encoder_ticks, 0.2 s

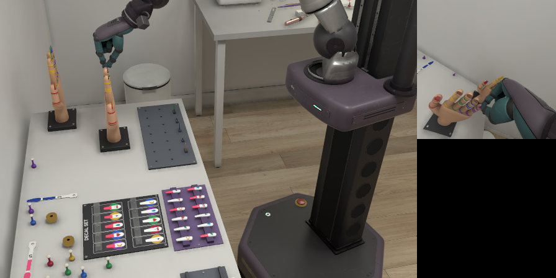R joints 36 31 13 91 -14 13 5, 619 -254 995, 12 -7 -99, 92 -36 14, 0, tips 14 43 122, 17 53 126, 7 45 62, -11 43 56, -22 41 51. Torso joints 654. Base. Camera 922 966 1629, -37 -72 -58, -90 44 1
2460,2404,2197,3089,1889,2200,2107,0,14,43,122,17,53,126,7,45,62,-11,43,56,-22,41,51,654,0,0,2048

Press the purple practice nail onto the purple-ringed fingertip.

2458,2411,2194,3090,1888,2200,2107,0,18,66,112,22,24,111,7,45,62,-10,42,56,-21,41,52,653,0,0,2048
